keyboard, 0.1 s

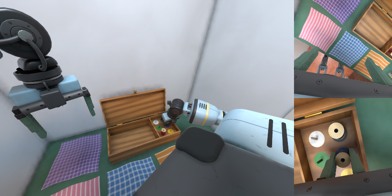R 142 533 494, -11 94 32, 94 0 34, 29. L -223 211 202, 0 100 0, 74 0 67, 110. Base. Head -42 33. Camera 616, 0 55 84, 100 0 0

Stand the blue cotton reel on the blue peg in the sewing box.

R> z15
